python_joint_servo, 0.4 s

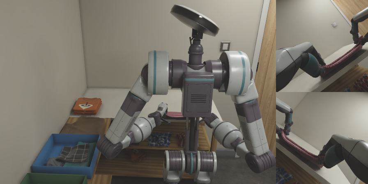R joints -9 20 -16 117 -23 -13 36, 543 -115 859, 70 19 -69, 66 19 73, 1, tips 23 43 154, 32 64 155, 6 65 154. L joints -3 31 -28 117 -52 -23 74, 541 107 859, 70 -19 -69, -66 18 -73, 1, tips 21 -42 153, 30 -62 155, 3 -63 155. Torso joints 561. Base. Camera -1225 227 1815, 91 5 -41, 5 -100 0
right.servo_j([-0.155, 0.353, -0.285, 2.046, -0.398, -0.223, 0.626])
right.gripper.move(0.001)
right.move_thumb(0.023, 0.043, 0.154)
right.move_index(0.032, 0.064, 0.155)
right.move_middle(0.006, 0.065, 0.154)
left.servo_j([-0.060, 0.548, -0.497, 2.050, -0.911, -0.393, 1.285])
left.gripper.move(0.001)
left.move_thumb(0.021, -0.042, 0.153)
left.move_index(0.030, -0.062, 0.155)
left.move_middle(0.003, -0.063, 0.155)
torso.move(0.561)
base.move(0.000, 0.000, 0.000)

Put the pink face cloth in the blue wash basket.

right.servo_j([-0.017, 0.478, -0.382, 2.125, -0.275, -0.482, 0.646])
right.gripper.move(0.000)
right.move_thumb(0.026, 0.080, 0.138)
right.move_index(0.028, 0.039, 0.144)
right.move_middle(0.007, 0.054, 0.149)
left.servo_j([0.130, 0.692, -0.642, 2.130, -0.588, -0.615, 1.146])
left.gripper.move(0.000)
left.move_thumb(0.025, -0.077, 0.139)
left.move_index(0.028, -0.039, 0.143)
left.move_middle(0.006, -0.051, 0.148)
